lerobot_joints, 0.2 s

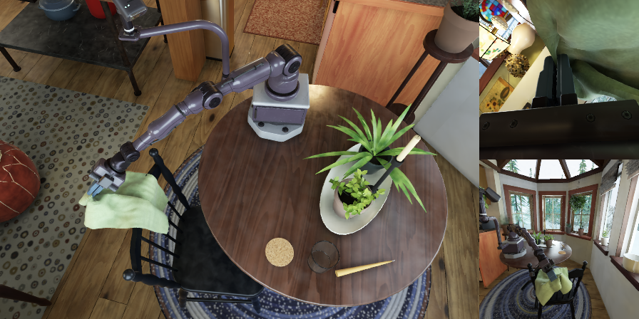R joints 53 85 -1 28 2 9 -57, 448 -593 869, 51 -68 -53, 18 69 -70, 2. Camera 859 -102 1804, -52 -3 -86, -8 100 1
{"j1.pos": 52.7, "j2.pos": 84.6, "j3.pos": -0.9, "j4.pos": 28.1, "j5.pos": 2.3, "j6.pos": 9.4, "j7.pos": -57.3, "grip.pos": 2}

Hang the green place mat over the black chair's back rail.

{"j1.pos": 52.7, "j2.pos": 84.6, "j3.pos": -0.9, "j4.pos": 28.1, "j5.pos": 2.3, "j6.pos": 9.4, "j7.pos": -57.3, "grip.pos": 38}
